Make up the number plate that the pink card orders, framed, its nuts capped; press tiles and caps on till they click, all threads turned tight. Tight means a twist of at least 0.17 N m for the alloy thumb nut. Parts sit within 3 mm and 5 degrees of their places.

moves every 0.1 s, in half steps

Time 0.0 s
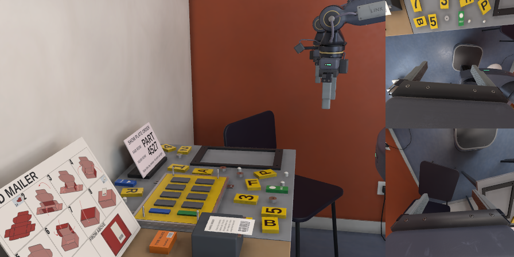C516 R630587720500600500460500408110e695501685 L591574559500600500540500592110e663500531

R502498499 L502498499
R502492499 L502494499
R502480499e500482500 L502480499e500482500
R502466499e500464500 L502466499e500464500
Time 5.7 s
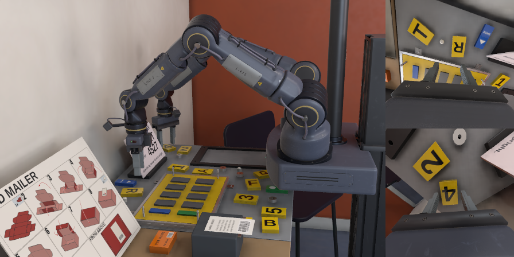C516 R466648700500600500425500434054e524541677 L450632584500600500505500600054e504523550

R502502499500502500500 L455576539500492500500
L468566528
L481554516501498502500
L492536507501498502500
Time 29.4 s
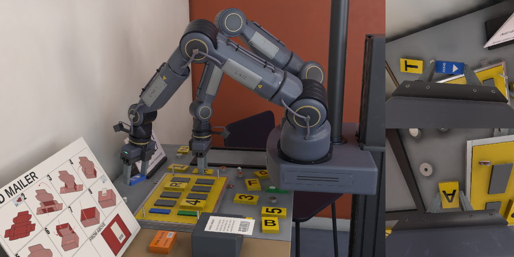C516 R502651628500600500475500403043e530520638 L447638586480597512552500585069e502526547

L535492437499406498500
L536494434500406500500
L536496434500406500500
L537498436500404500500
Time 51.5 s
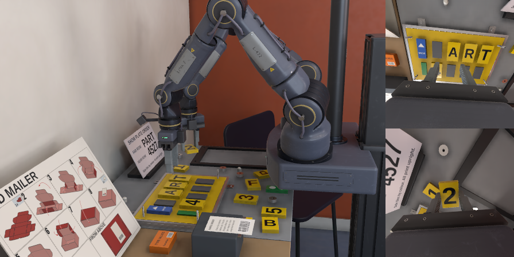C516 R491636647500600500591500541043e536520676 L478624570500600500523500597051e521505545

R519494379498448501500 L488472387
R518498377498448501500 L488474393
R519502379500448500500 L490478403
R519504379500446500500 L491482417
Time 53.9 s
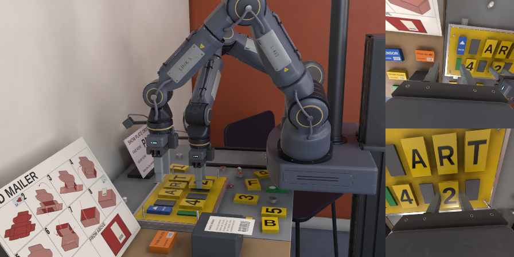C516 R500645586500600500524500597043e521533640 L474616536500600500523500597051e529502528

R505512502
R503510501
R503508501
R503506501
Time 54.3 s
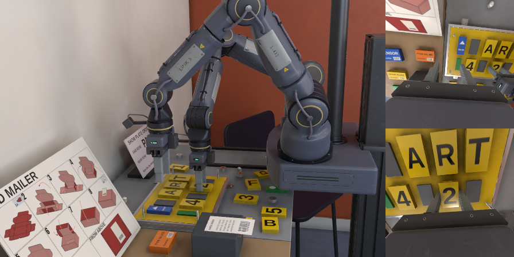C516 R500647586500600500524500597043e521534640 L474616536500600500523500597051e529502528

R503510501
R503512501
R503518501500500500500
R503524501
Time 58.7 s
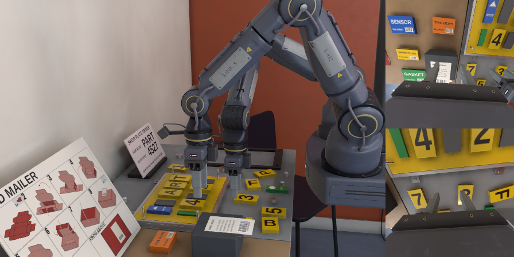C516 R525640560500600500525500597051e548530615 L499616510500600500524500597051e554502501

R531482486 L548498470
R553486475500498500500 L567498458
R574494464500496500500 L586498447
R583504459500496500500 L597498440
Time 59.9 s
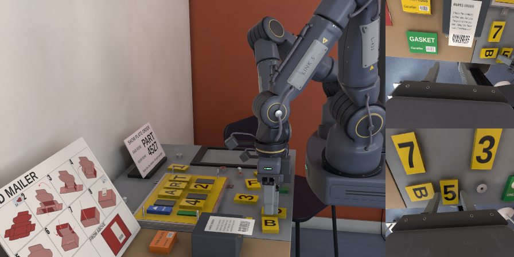C516 R552648546500600500521500598051e553528596 L538616485500600500524500597051e583493493

hold
hold
R501508502
R501518504500502500500
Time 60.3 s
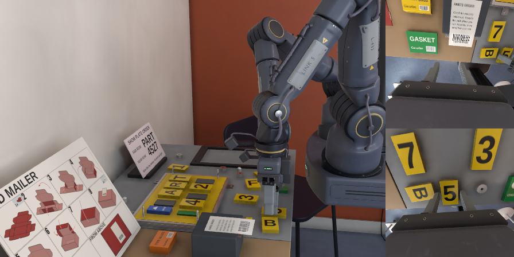C516 R552648546500600500521500598051e553529596 L538616485500600500524500597051e583493493

R501516502
R503510501500502500460
R503504501500500500460
R503500501498500501460
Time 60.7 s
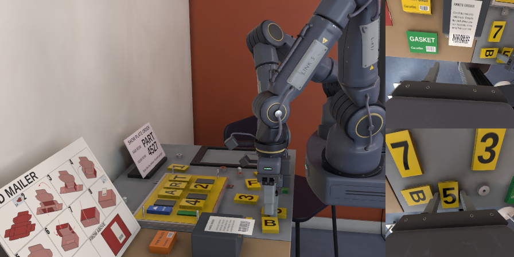C516 R552651547500600500522500597051e552531594 L538616485500600500524500597051e583493493

hold
hold
R503498501500500500460
R503496501500500500490
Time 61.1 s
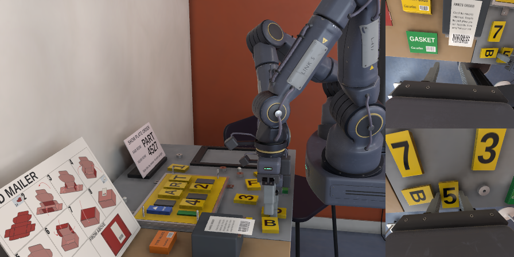C516 R552651546500600500522500597043e553531595 L538616485500600500524500597051e583493493

R501488502500500500490
R499476503500500500490
R482460509
R461452520
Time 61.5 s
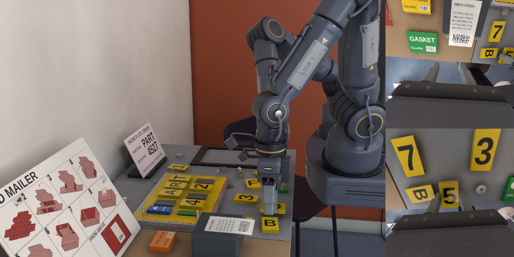C516 R550646547500600500522500597043e553528598 L538616485500600500524500597051e583493493

R431456533
R409466542
R401478548
R395486550
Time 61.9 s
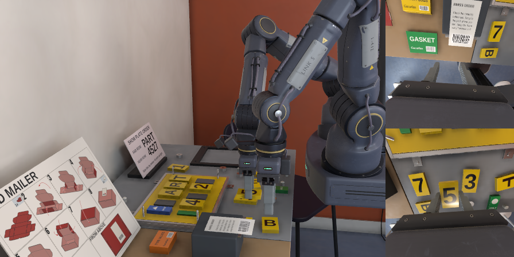C516 R532639555501600500522500597043e550528612 L538616485500600500524500597051e583493493

R393494551501502502500
R395500550
R402504547
R412508543
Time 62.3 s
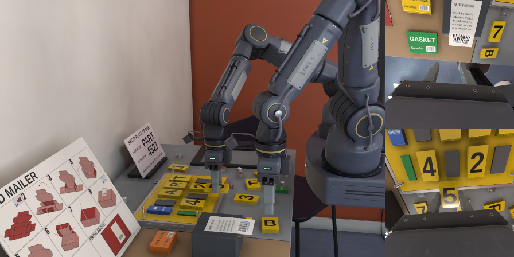C516 R509639566500600500523500597043e545536620 L538616485500600500524500597051e583493493

R430514534
R449516524
R471516514
R488516507
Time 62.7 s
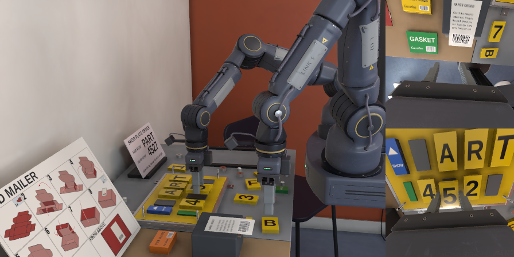C516 R497642571500600500523500597043e543543621 L538616485500600500524500597051e583493493

R499510503
hold
hold
hold
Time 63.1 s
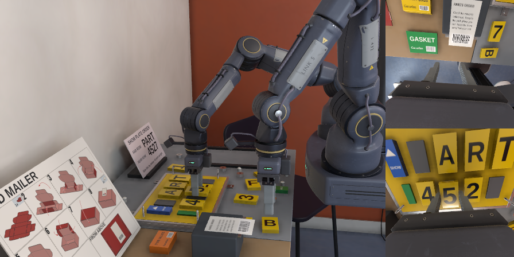C516 R497644572500600500523500597043e542544621 L538616485500600500524500597051e583493493

R501504502
R501510502500502500500
R501512504
R501510502
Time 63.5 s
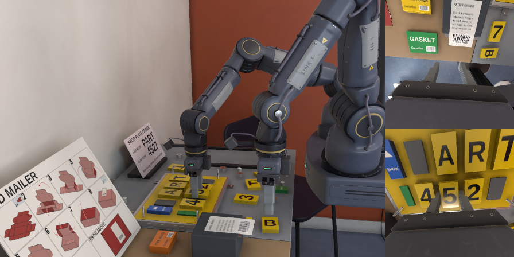C516 R496646572500600500524500597043e542545620 L538616485500600500524500597051e583493493

R503508501
R503508501
R503510501
R503512501
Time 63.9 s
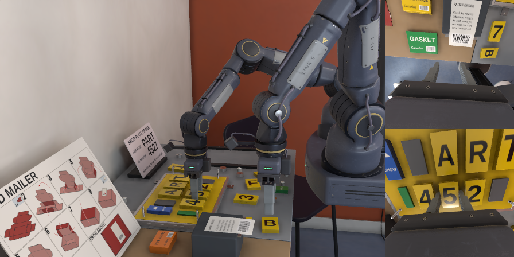C516 R496647572500600500524500597043e541546620 L538616485500600500524500597051e583493493

R503516501
R503522501
R503528501
R503534503
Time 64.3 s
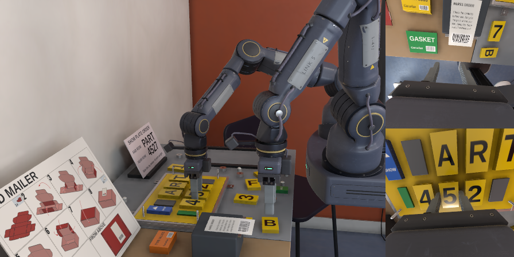C516 R496648572500600500524500597043e541547620 L538616485500600500524500597051e582493493

hold
hold
R503516501
R503502501500500500510
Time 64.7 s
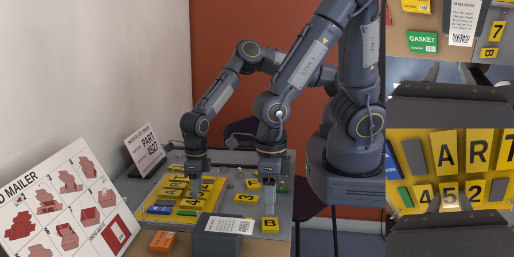C516 R496648572500600500524500597043e541547620 L538616485500600500524500597051e582493493

R503498501500500500508
hold
hold
hold
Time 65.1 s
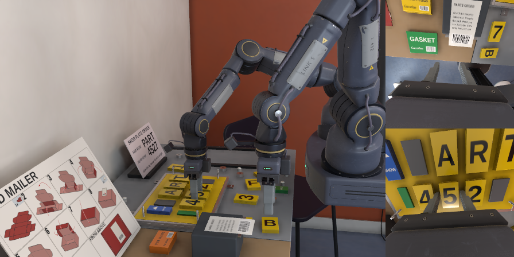C516 R496648572500600500524500597051e541547620 L538616485500600500524500597051e583493493

hold
R503496501
R503488501
R505474502500500500489
R515456505
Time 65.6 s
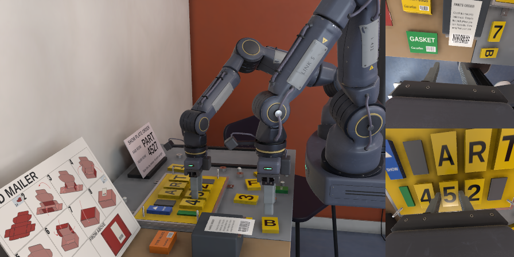C516 R496646572500600500524500597044e542545620 L538616485500600500524500597051e583493493

R531440507 L503498501
R564446516
R594466521
R611480525e536438537
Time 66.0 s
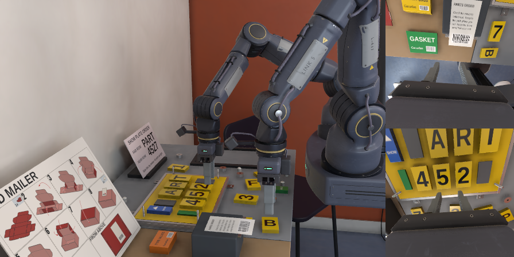C516 R509635574500600500524500597040e548531626 L538616485500600500524500597051e583493493

R613490526
R618498527
R615504526
R613510526
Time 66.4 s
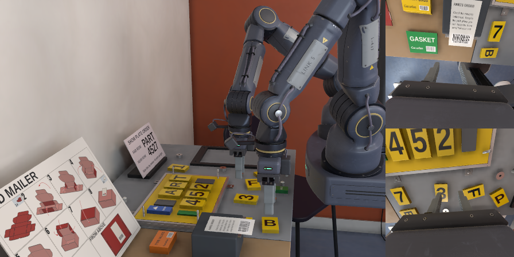C516 R534634580499600500524500597040e556520630 L538616485500600500524500597051e583493493

R612518527
R603526522
R592534520
R569540516
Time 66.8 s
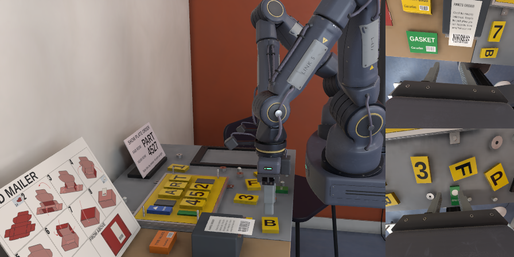C516 R555640585500600500524500597040e560514625 L538616485500600500524500597051e583493493

R545540510
R524532506500498500500
R510522503
R505512502
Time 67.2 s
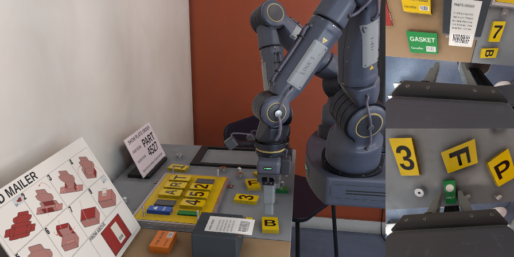C516 R561647586500600500523500597040e558516617 L538616485500600500524500597051e583493493

hold
hold
hold
R501508502
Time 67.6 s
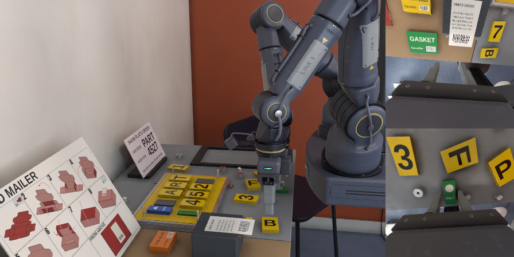C516 R562648586500600500523500597040e558517616 L538616485500600500524500597051e583493493

R501518504500502500500
R503518501
R503510501500500500460
R501504502500500500500
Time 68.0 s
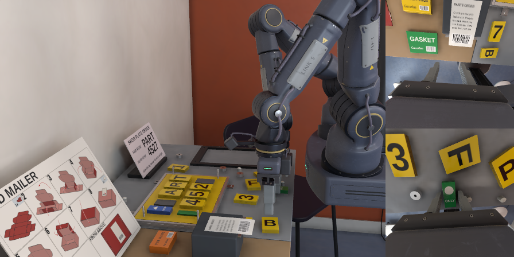C516 R562651586500600500524500597040e556519613 L538616485500600500524500597051e583493493

hold
hold
hold
hold
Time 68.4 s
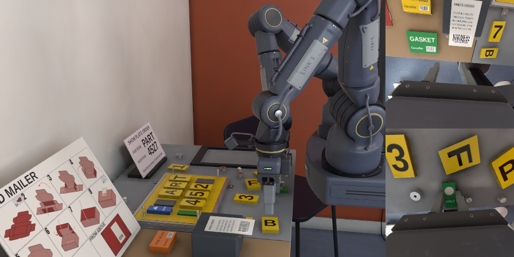C516 R561651586500600500524500597029e556519613 L538616485500600500524500597051e583493493

R502498499
R502488499
R497476497
R481466490
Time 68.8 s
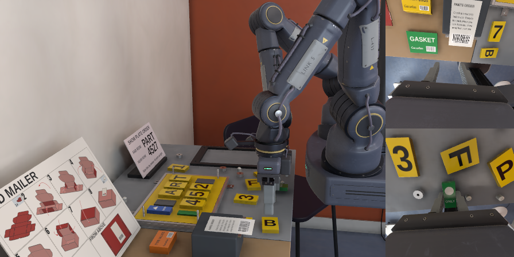C516 R561648586500600500524500597029e557518615 L538616485500600500524500597051e583493493

R459456477
R436456463
R419464452
R407474444
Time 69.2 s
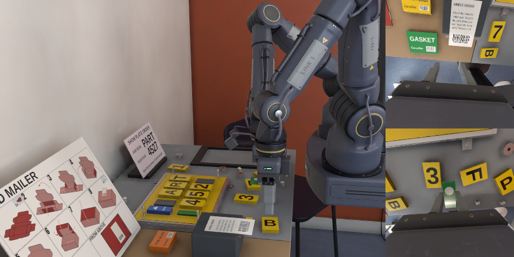C516 R545639577500600500524500597029e556518624 L538616485500600500524500597051e583493493

R407480444
R405486443
R405490443
R405494445
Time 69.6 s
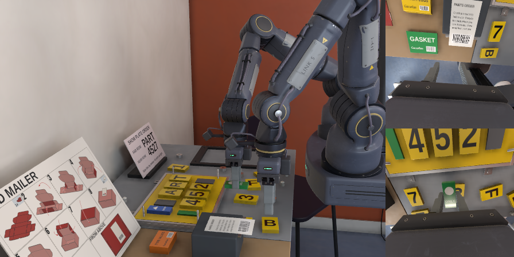C516 R524637564501600500524500597029e550527620 L538616485500600500524500597051e583493493

R403496444
R403502444
R405506445
R411510449
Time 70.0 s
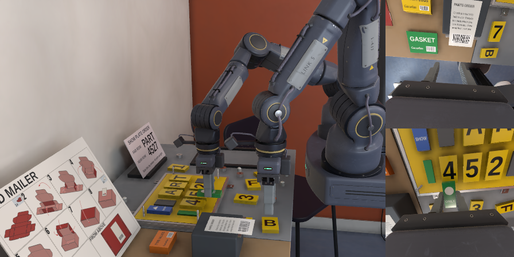C516 R503638552501600500524500597029e544541610 L538616485500600500524500597051e583493493

R420512454
R435516461
R452520471
R473520485
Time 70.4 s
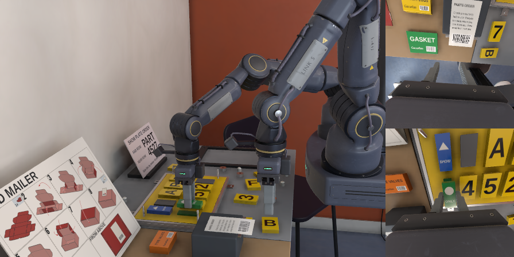C516 R490642544501600500524500597029e542556597 L538616485500600500524500597051e583493493

R490516497
R498510501
R501502502
hold
hold
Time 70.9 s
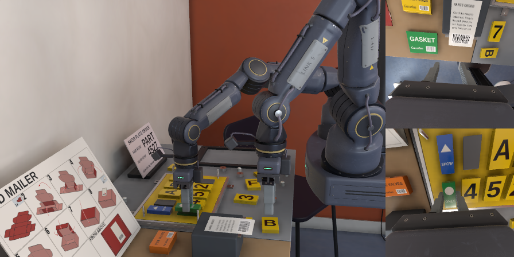C516 R489644544500600500524500597029e542558595 L538616485500600500524500597051e583493493

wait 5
R503504503
R504510505500498500500
R503512503
R503510501
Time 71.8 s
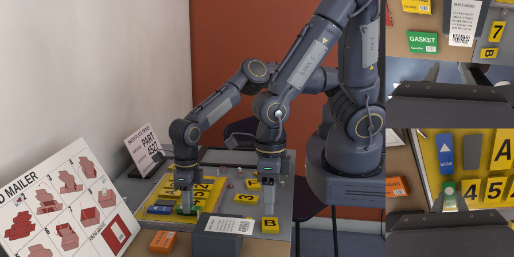C516 R490646544500600500523500597029e542559596 L538616485500600500524500597051e583493493

R503508501
R503506501
R503508501
R503514501
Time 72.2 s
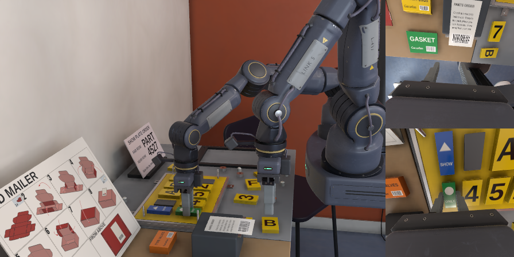C516 R490647544500600500523500597029e542560595 L538616485500600500524500597051e583493493

R503516501
R503522503
R503528503
R503532503500500500500
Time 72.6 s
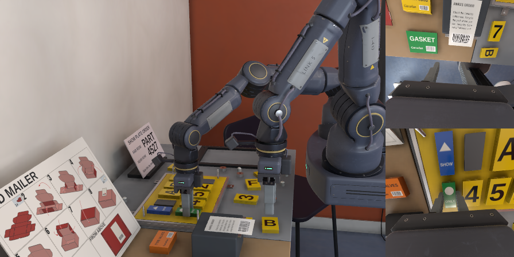C516 R489648544500600500523500597029e542561595 L538616485500600500524500597051e582493493

R505532502
hold
hold
R505516502
R505502502500500500510
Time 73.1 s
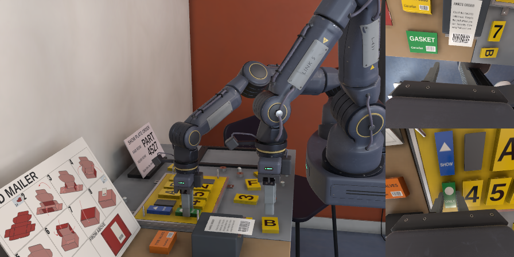C516 R489648544500600500523500597029e542561595 L538616485500600500524500597051e582493493

R505498502500500500508
hold
hold
hold
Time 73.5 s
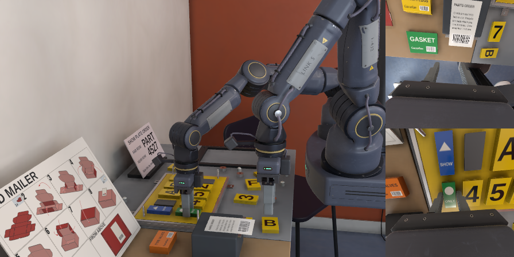C516 R490648544500600500523500597037e542560595 L538616485500600500524500597051e583493493

hold
R501494502 L501500504500500500503
R501486502 L500500511
R503472503 L498502522
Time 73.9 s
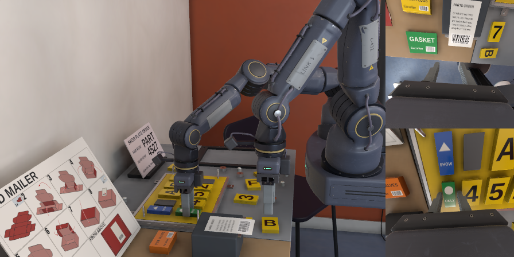C516 R490647544500600500523500597037e542559596 L538616486500600500524500597051e583493493

R508452510500502500500 L492508544
R516434524500508500500 L486514563
R534436553500516500500 L483518582500496500500
R551446581500522500500e510412591 L478524597
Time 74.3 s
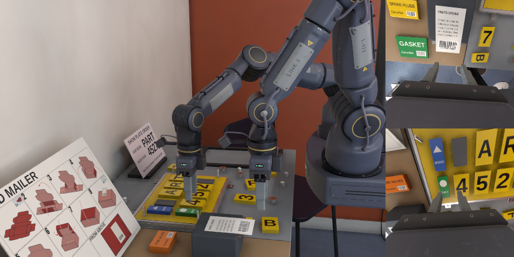C516 R493635550500600500529500596037e543547603 L534619499500600500523500597054e576494495

R560458597500524500500 L478530603501496502500
R561468601499524498500 L477538601501494502500
R564474602499526498500 L477548595500494500500
R564478604500526500500 L479556588500494500500
